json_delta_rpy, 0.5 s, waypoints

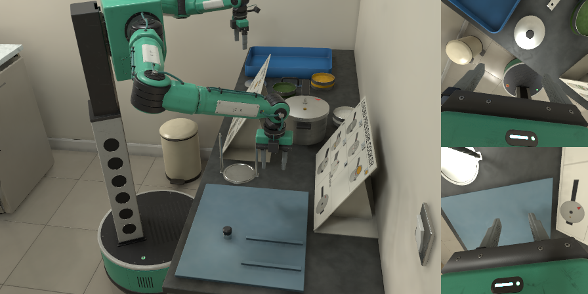R 374 -665 1007, 0 0 -100, 89 -45 0, 52. L 562 229 1075, 0 0 -100, 0 -100 0, 110. Base. Camera -87 -1772 1877, 21 81 -55, 96 -28 -5

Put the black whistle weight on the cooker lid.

{"right": {"position": {"x": -156.4, "y": -102.0, "z": -45.8}, "rotation": {"roll": 0.1, "pitch": 0.0, "yaw": -0.5}}, "left": {"position": {"x": 0.1, "y": -0.1, "z": 0.5}}, "base": {"forward": 0.2, "left": 0.2, "turn_left": 0.0}}
